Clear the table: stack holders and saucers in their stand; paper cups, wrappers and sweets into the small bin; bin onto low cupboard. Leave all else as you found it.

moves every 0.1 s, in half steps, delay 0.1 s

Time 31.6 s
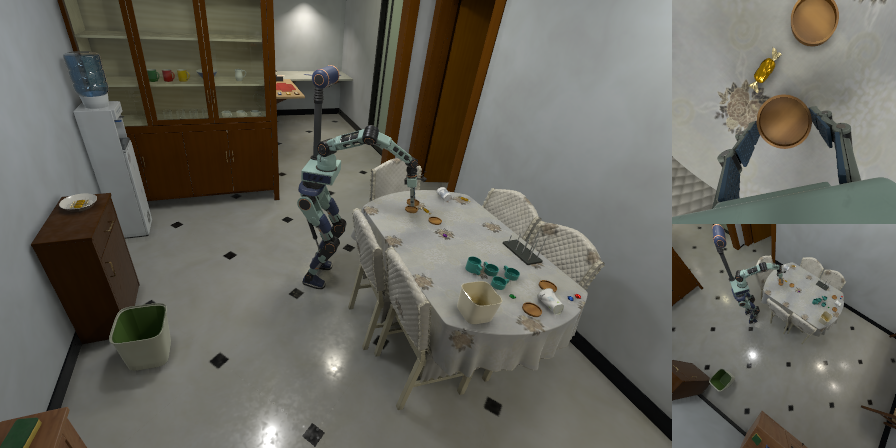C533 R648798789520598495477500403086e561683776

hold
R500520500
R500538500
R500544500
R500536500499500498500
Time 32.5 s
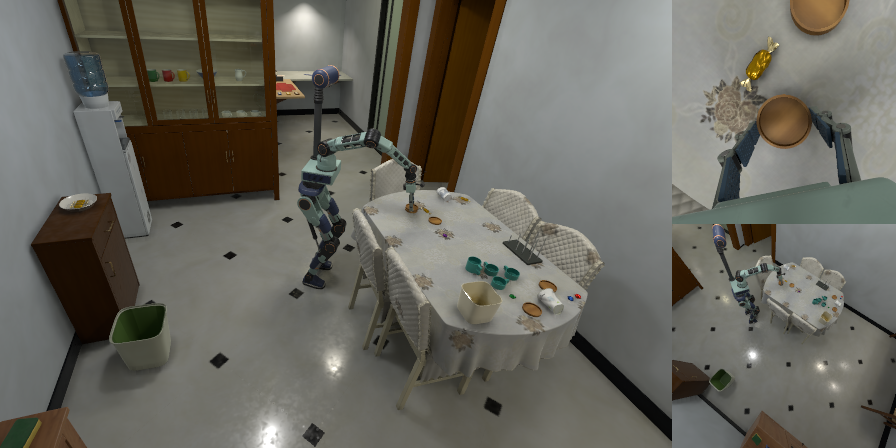C533 R648808788520598495477500403086e564688777

hold
hold
R500502500500500500511
hold
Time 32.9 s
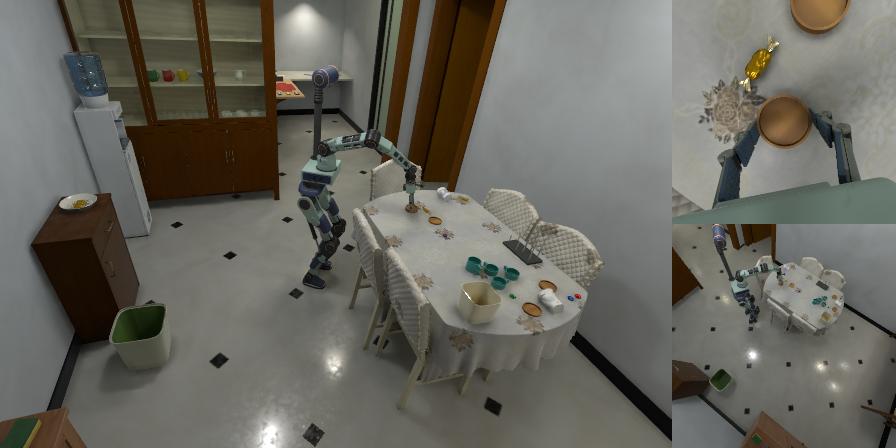C533 R648809788520598495477500403086e565689777

hold
hold
hold
hold
R507466492
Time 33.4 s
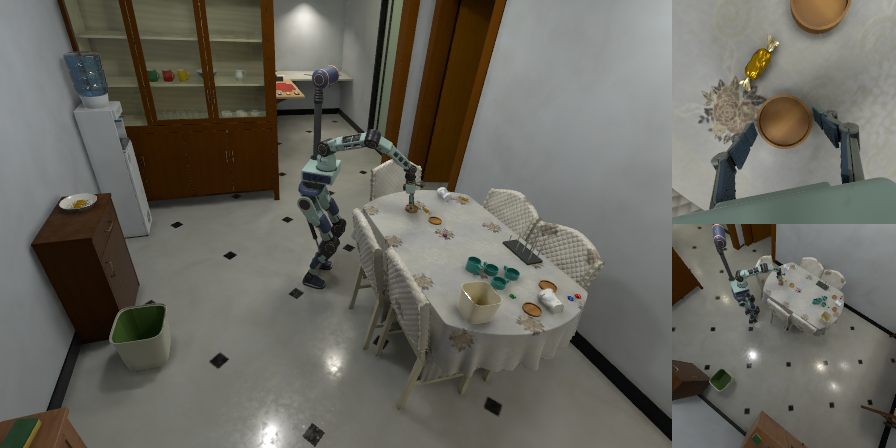C533 R648809788520598495477500403097e565689777

R519436480498500496503e482480489
R548436451498500490500e485496483
R573460424498500486507
R589480410497500484500
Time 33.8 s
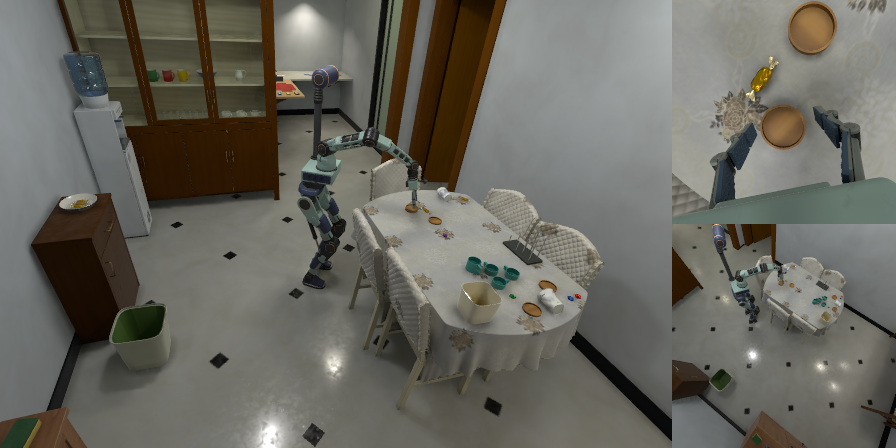C533 R653799783524597494477500403100e562687775

R591492407496500482503
R589502410496500482500
R580510421495500485500
R557518443494500487500
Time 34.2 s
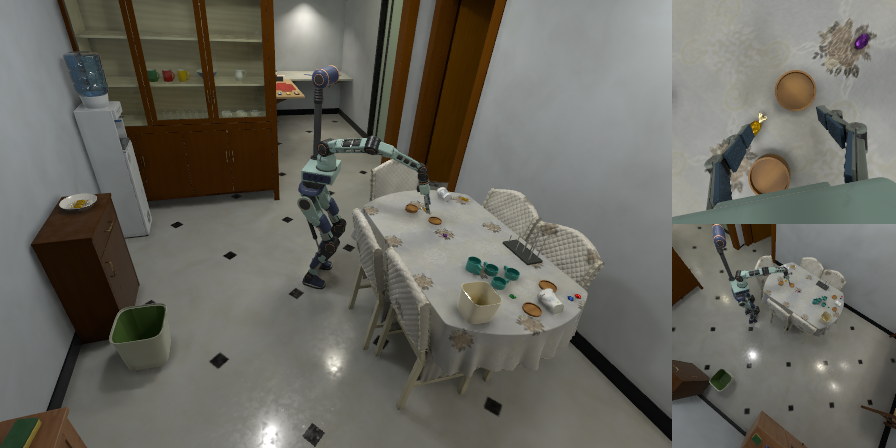C533 R672797764535594493477501403107e566700772

R536524463495502489500
R519522480
R510518493498500496500
R504512500
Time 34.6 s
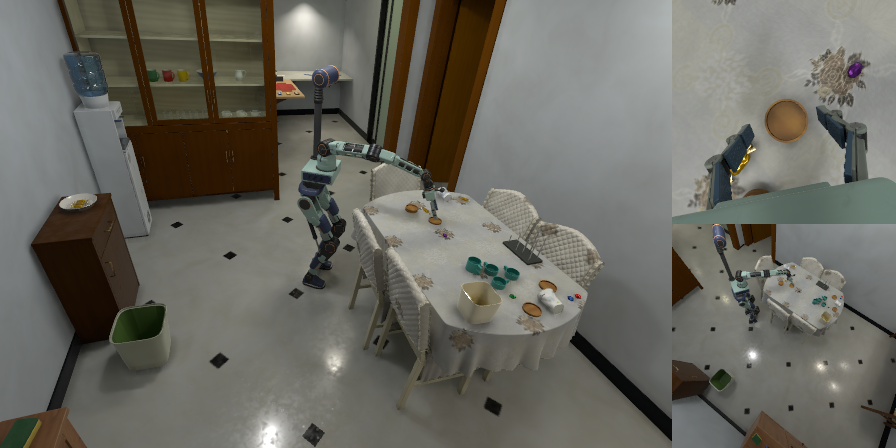C533 R681801755540591491477500403107e570710773

hold
R500502500
hold
hold
